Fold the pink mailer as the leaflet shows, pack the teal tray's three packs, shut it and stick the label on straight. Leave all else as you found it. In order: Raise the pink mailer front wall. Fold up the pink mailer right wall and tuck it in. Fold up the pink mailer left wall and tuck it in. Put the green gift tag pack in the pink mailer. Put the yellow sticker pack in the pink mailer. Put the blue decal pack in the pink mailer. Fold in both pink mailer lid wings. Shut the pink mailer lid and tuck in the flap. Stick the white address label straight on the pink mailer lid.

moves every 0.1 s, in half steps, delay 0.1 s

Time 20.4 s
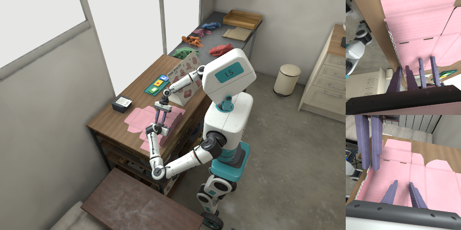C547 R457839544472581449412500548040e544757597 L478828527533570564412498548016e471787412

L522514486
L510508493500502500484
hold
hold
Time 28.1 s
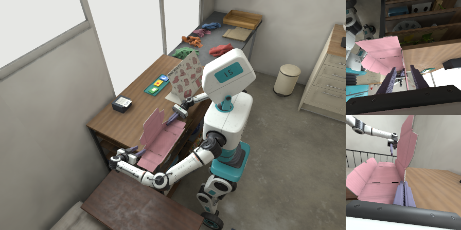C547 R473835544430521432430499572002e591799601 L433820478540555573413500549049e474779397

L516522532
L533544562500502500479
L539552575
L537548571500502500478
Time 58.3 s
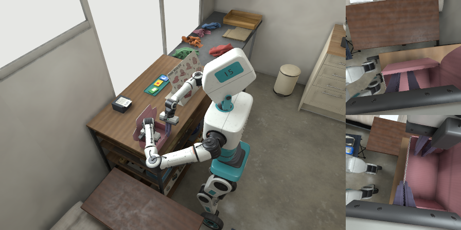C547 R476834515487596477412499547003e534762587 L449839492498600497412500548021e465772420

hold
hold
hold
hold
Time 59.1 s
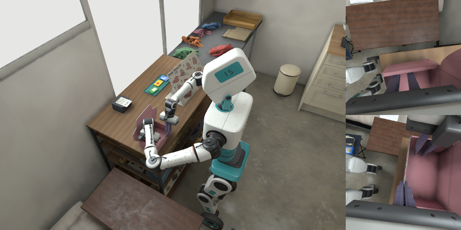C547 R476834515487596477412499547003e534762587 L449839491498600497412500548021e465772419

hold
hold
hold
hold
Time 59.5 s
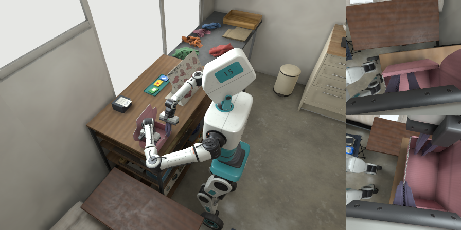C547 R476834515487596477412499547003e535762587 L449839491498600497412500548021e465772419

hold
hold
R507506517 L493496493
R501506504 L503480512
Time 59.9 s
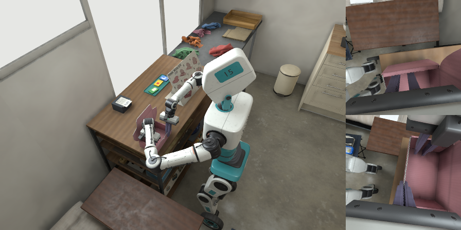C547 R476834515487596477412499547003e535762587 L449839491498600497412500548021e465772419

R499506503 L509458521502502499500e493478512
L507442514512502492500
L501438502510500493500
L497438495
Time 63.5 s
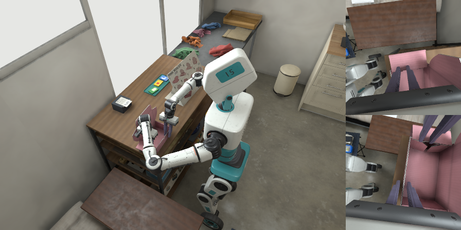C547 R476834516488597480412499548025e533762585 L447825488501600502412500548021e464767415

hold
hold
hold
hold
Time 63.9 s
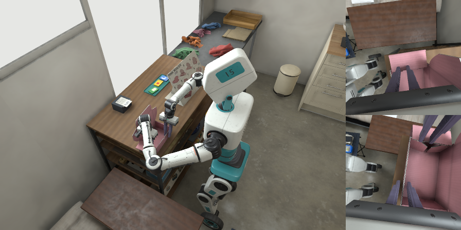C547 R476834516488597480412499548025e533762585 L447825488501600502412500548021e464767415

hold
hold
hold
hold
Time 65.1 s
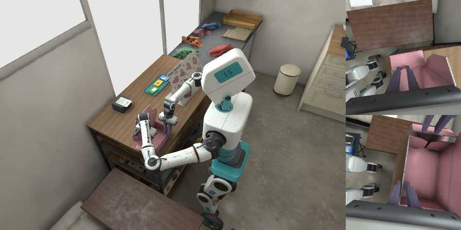C547 R475834516489597479412500548003e533763585 L445814486497600507416494553020e465762409

L476484470540536517511
L475500466545542518500
R500502500 L479502468546542520516
L481504472546542520500
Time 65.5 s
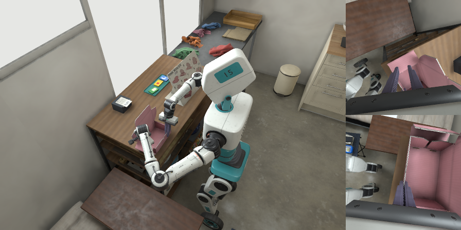C547 R475834516488597479412500548003e533762585 L440812479491591541437463568036e478764384

L481506474545542521505
L483510478544540519500
L487516484541540519505
L488522489542538520500
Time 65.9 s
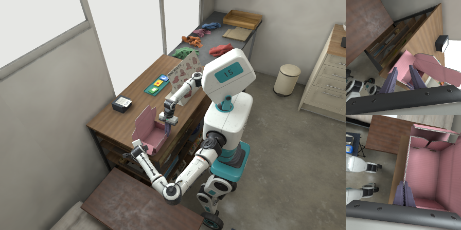C547 R475834516488597479412500548003e533762585 L437814474495574567462436567046e488763372

L492526491544538519505e511532498
L494528494545540521500e497552514
L498530494546542523505e486570530
L498528494543540522500
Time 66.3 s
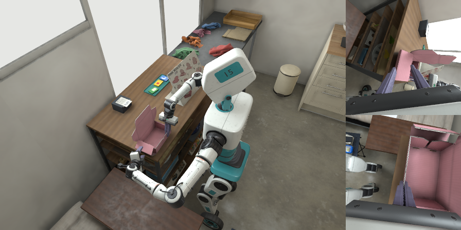C547 R475834516488597479412500548003e533762585 L435819472509548587492413549056e491769371

L500526493539538520500
L499520496529528515500
L499512498517514508500e489540538
Le499522517
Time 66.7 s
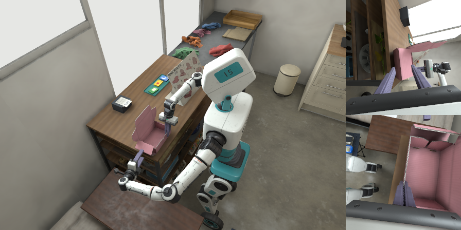C547 R475835516488597479412500548003e533762585 L435824470526526593512404524056e486785383

L502502499
hold
hold
hold
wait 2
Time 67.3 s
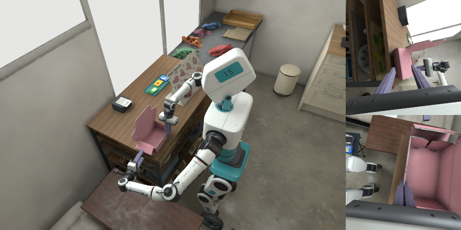C547 R475835516488597479412500548003e533762585 L435824470527525593512403523056e486787385

R504500499 L500500500500502500500
R506500498
L500502500500500500500
hold
hold
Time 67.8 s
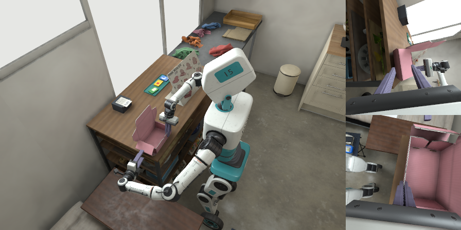C547 R476834516488597479412500548003e533762586 L435824470527525593513403522056e486787385

L501500504498500501500
R500502500 L506506520495500503500
R500504500 L511510536490500507500
L514512543486500507500
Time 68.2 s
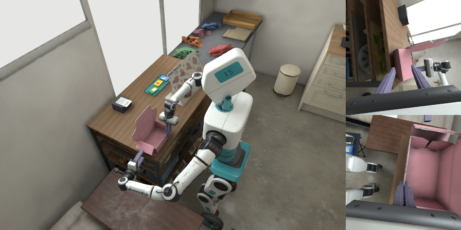C547 R476835516488597479412500548003e533762586 L436825472527527592514404524056e486787385

L512514544486500507500
L517512544486500507500
L518510543486500507500
L518508538477500513500
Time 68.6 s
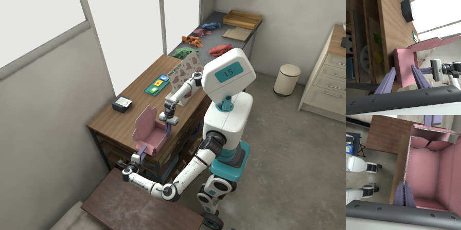C547 R476835516488597479412500548003e533762586 L440828483525540588520409536056e485786385

L516506532466500517500
L515504526459500522500
L513506523459500522500
L511508521459500522500
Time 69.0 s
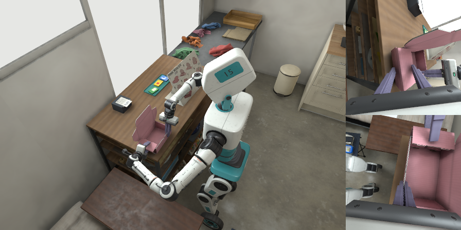C547 R476835516488597479412500548003e533762586 L443829490517565574532425558056e481779385

L510510520459500522500e469478530
L506508513462498522497e470478531
L501508502466498525500
R500504500500500500500 L498510497469496525490
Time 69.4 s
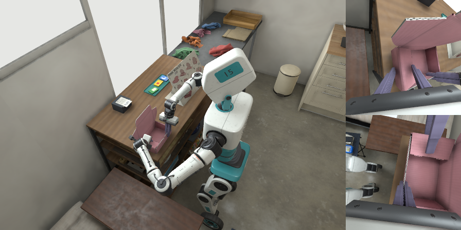C547 R476835516488597479412500548003e533762586 L445831493503586551542452577056e475775392

L496514493470496527500
L493524490473496532509
L491534482477496534500
L485536474478496536500
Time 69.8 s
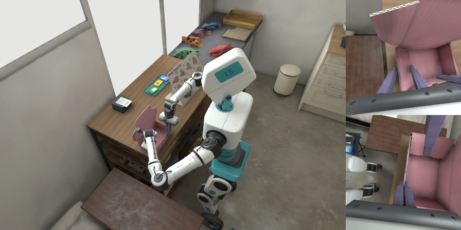C547 R476835516488597479412500548003e533762586 L444835491481593532548481586047e473775397

L485528474481498534460
L491516482490498521460
L496506493495500508460
L499502498498500501460
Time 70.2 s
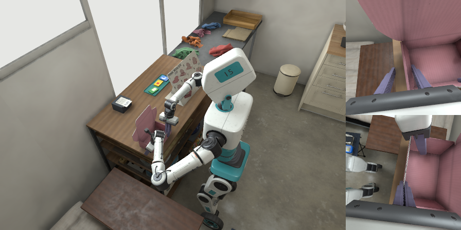C547 R476835516488597479412499547003e533762585 L442839487462590522548499588049e473777398

L494500494498498501461
hold
hold
hold
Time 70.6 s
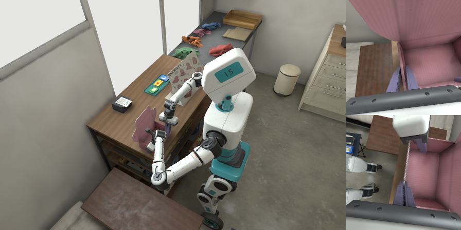C547 R475834515488597478412499547003e533762585 L443839488462590523549498587013e473777398

hold
L494502494
L496502501497500499500
L497504502
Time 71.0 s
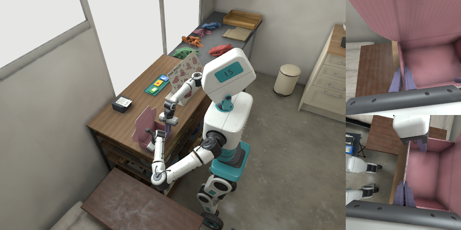C547 R475834515488597479412499547003e533762585 L443839488462590522548499588010e472778399

L499502503
hold
hold
R502504503 L500502500
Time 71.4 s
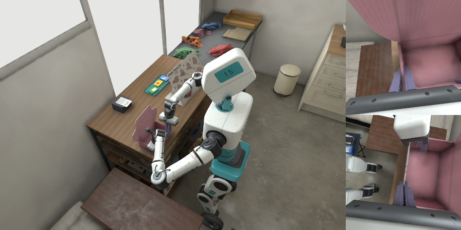C547 R476835515488597479412499548003e533762586 L443840489462590521548500588009e472778400

hold
hold
R502504503500500500517
hold
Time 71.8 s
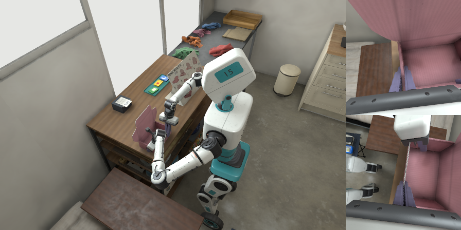C547 R476835515488597479412499548003e533762586 L443840489462590521548500588008e472778400

hold
hold
hold
hold
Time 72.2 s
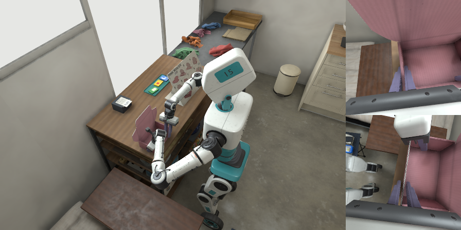C547 R476835516488597479412500548020e533762586 L443840489462590521548500588008e472778400

hold
R497472502501496502500
R493430507502490506500
R482422502503474515497
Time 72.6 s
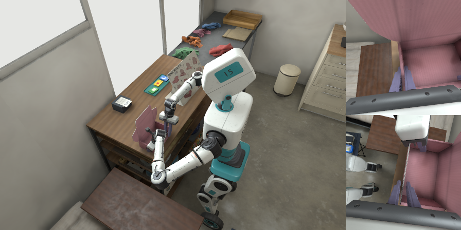C547 R475828516487597479410497544020e534759587 L443840489462590521548500588008e472778400

R467450493503454527500
R455472486503442534500 L500502500
R455484482504440536500
R455486482504440536500
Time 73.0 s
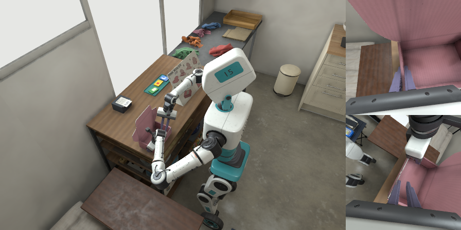C547 R468820514476594475403478511017e534757588 L443840489462590521548500588008e472778400

R456486481504438536493
R454488477504438536500
R451490472504438536500
R443498456503444534500
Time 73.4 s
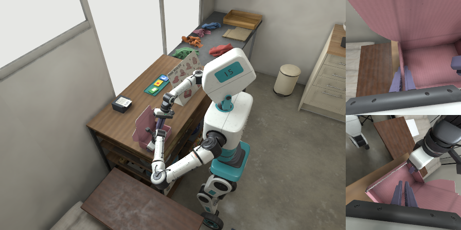C547 R458817510466587464418454467009e534759587 L443840489462590521548500588008e472778400

R431510435503450529491
R424518423503456527500
R424518421505460526500
R446520442503472519500
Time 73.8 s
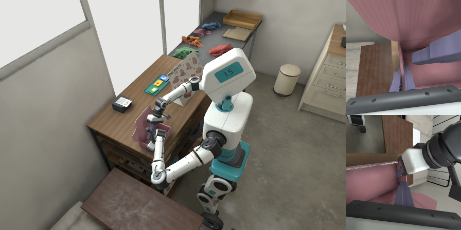C547 R441820493463579451451439438000e525766572 L443840489462590521548500588008e472778400

R478524474501488509500
R495528496
R500530500
R501538502
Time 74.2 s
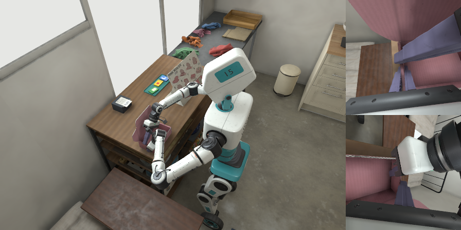C547 R437823490462577449457437435000e524769568 L443840489462590521548500588008e472778400

R501548502
R502550503
R502550503
hold
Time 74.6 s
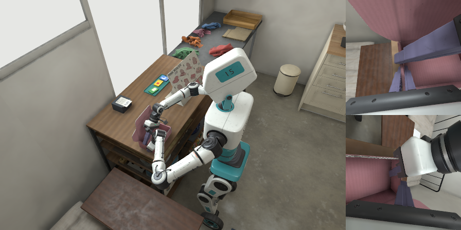C547 R437823490461576448459435436000e524770568 L443840489462590521548499588008e472778399

hold
L500502500500500500518
hold
hold
hold
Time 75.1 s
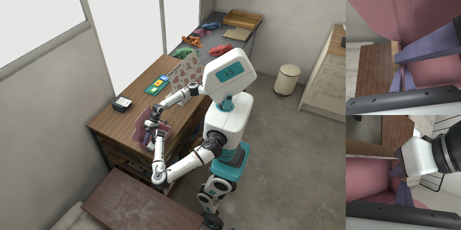C547 R437824490460576448459435436000e524771568 L443840489462590522548499588008e472778399

hold
L497502502498500501500
R505540508
R507514510 L496504501
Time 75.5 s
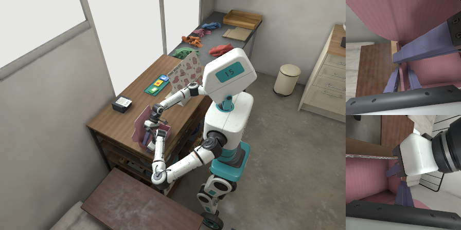C547 R437824489460575448459434437000e524771568 L443839489462590521548500588026e472778400

R509488513
R517470522
R524460530
R519472521
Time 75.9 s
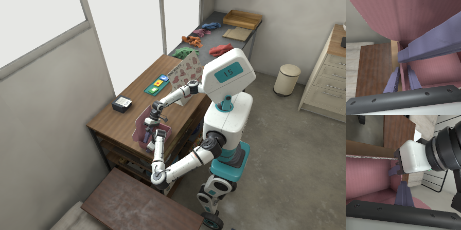C547 R440818494462578450457437435000e526767573 L443839489462590521548500588026e472778400

R508488509
hold
R500500500
hold
hold
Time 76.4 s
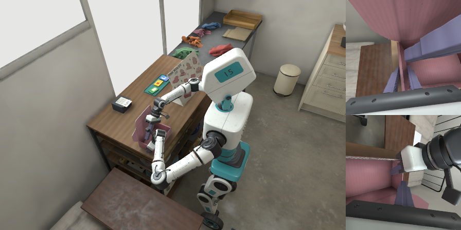C547 R441816495463578450457438435000e526766574 L443839489462590521548500588026e472778400

R494506499502500499500 L500502500500500500496
R489510498503502498500
R487512494505502497500
R487512494505502497510
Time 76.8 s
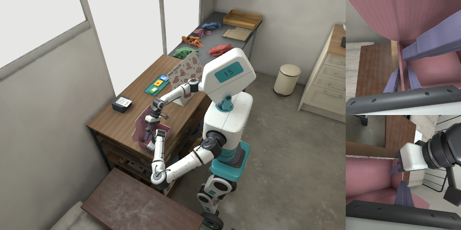C547 R440818495463579451455439434000e525766573 L443839489462590522548499588022e472778400

R488512496505502497506 L499502498500500500496
R489512498506502498500
L500502500499500498496
R497502499
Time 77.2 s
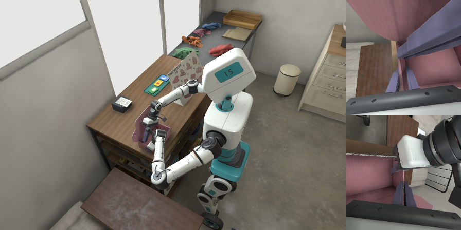C547 R438820494464582455454443432002e523765568 L443839489462590522548499588017e472778399

L499502503500500500496
R499502498
R497514495 L501502502500500500496
R496526493
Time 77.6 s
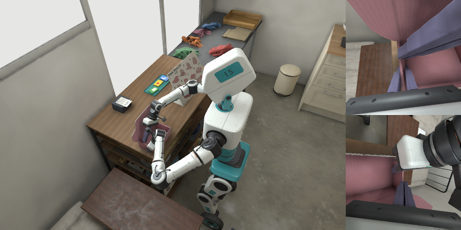C547 R437820493464582455454443433002e523765567 L443839489462590521548500588013e472778400

R497528495
R498526497
R497526495 L501502502500502500497
R496536493
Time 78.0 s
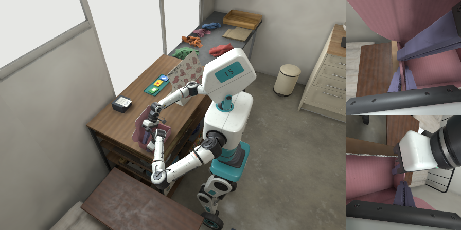C547 R437824493464581455454442433002e523767566 L443839489462590521548500588011e472778400

R495544492 L501502504500500500497
R498548489502500496500 L502502506500500500500
R500550488
hold
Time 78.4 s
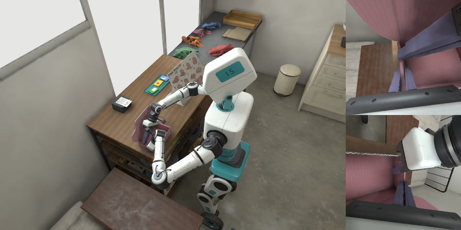C547 R436825493463581454454441433008e523768565 L442839488462590521548500588009e473778399

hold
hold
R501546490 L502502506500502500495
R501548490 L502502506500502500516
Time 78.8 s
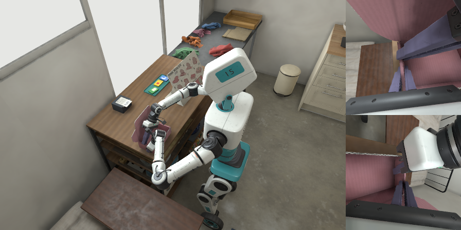C547 R436826492463580454455441433008e523769565 L442839488462590521548499588009e473778399

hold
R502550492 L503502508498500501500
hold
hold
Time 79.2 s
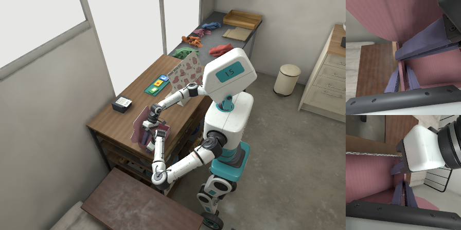C547 R435826491462580453455440434009e523769565 L443839488462590521547499588024e473778399

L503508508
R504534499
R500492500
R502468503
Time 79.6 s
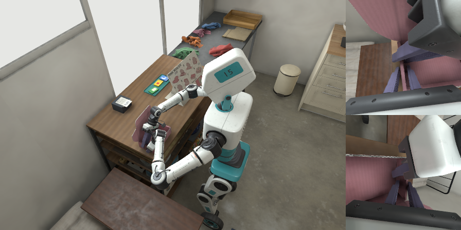C547 R436831492465582455453443432026e522771563 L443839489462590521548499588025e472778399

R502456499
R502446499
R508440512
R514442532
